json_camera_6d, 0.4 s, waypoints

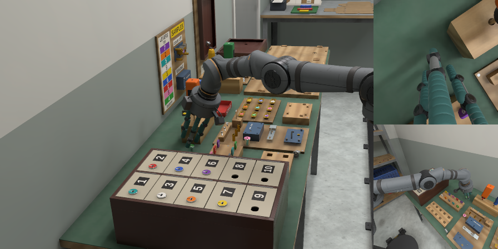R 10 50 1608, -27 74 62, 17 -59 78, 40. Base. Camera 755, -6 -91 -41
{"arm": {"position": [0.010, 0.050, 1.608], "rotation": [-0.946, -0.322, -0.035, 0.173, -0.595, 0.785], "gripper": 0.040}, "base": [0.000, 0.000, 0.000]}

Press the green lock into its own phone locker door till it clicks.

{"arm": {"position": [0.009, 0.063, 1.613], "rotation": [-0.940, -0.339, -0.048, 0.176, -0.601, 0.780], "gripper": 0.026}, "base": [0.000, 0.000, 0.000]}
